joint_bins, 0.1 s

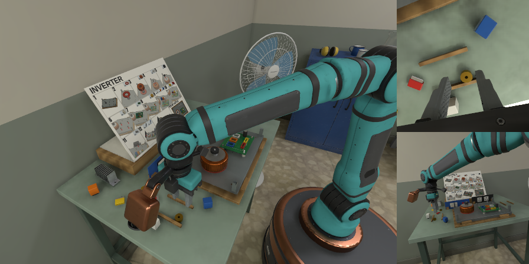R joints -63 11 93 -1 76 -41, 379 623 898, 0 -1 -100, -97 -25 0, 37. Base. Camera 77 818 1385, 62 -53 -58, -66 -75 -1

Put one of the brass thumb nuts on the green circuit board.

128 129 130 128 124 128 87 128 128 128
